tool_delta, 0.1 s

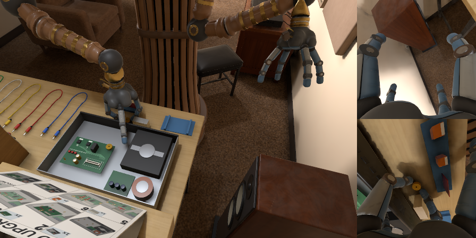R -228 733 593, 2 99 -10, 99 0 15, 33, tips 0 -27 179, 145 0 157, 0 26 179, -146 0 158. L 422 524 616, -1 82 -58, -100 0 2, 195, tips 0 110 179, 110 0 179, 0 -110 179, -110 0 179. Base. Camera 753, 0 78 63, 100 0 0

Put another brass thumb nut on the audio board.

R500500500500500500493t500505500i500500500m500495500r500500500 L500500500 B500500500
